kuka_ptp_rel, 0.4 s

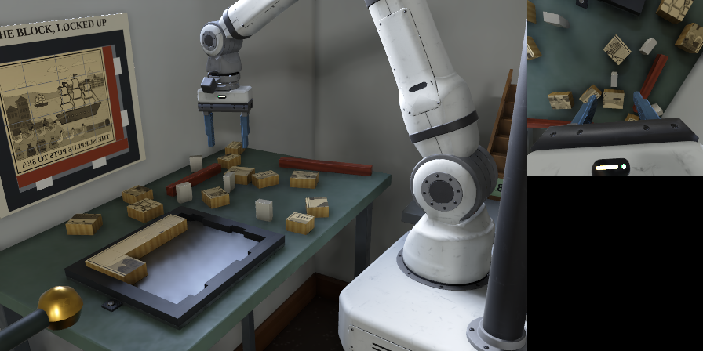R joints -1 18 103 0 58 -116, 558 12 112, 0 0 -100, 89 46 0, 66. Torso joints 359. Base. Camera -201 803 461, 60 -71 -37, -78 -63 -4

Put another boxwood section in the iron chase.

PTP_REL {A1 1.59, A2 1.20, A3 0.00, A4 0.01, A5 -1.21, A6 0.31}
GRIP(69.4)
